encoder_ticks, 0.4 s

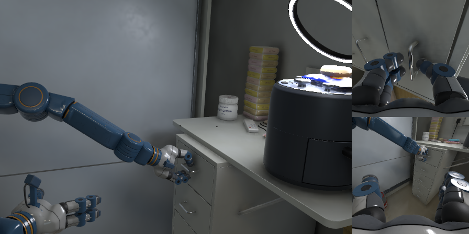R joints 55 39 1 124 76 74 -86, 390 -277 139, 68 73 -7, 73 -69 -1, 115, tips 0 -72 116, 15 70 117, -15 70 117. L joints -10 92 14 37 54 -28 102, 804 -31 60, 90 0 -44, 44 0 90, 19, tips 0 22 116, 15 -20 117, -15 -20 117. Torso joints 15. Camera 314 -992 516, 41 88 -25, 91 -41 5
2674,2490,2058,3459,2917,2894,1071,115,0,-72,116,15,70,117,-15,70,117,1936,3093,2202,2465,2662,1726,3212,19,0,22,116,15,-20,117,-15,-20,117,15

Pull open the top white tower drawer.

2674,2490,2058,3459,2917,2894,1071,115,0,-72,116,15,70,117,-15,70,117,1936,3092,2201,2467,2660,1726,3215,9,0,17,116,15,-15,117,-15,-15,117,15
